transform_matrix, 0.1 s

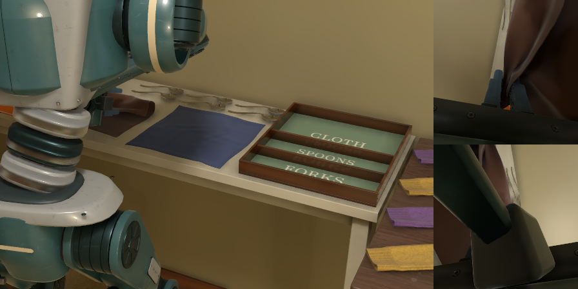R 425 21 57, 90 -24 -37, 36 -9 93, 42. L 496 129 42, 91 -25 -32, -31 8 -95, 13. Base. Camera -992 -493 719, 87 16 -46, 18 -98 1
right matrix: 0.257 0.363 0.896 0.425 0.966 -0.087 -0.241 0.021 -0.009 0.928 -0.373 0.057; gripper: 0.042
left matrix: -0.267 -0.309 0.913 0.496 -0.964 0.080 -0.255 0.129 0.005 -0.948 -0.319 0.042; gripper: 0.013
base: 0.000 0.000 0.000

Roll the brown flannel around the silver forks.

right matrix: 0.256 0.422 0.870 0.425 0.967 -0.106 -0.233 0.022 -0.006 0.900 -0.435 0.065; gripper: 0.047
left matrix: -0.267 -0.309 0.913 0.496 -0.964 0.076 -0.256 0.128 0.010 -0.948 -0.318 0.042; gripper: 0.009
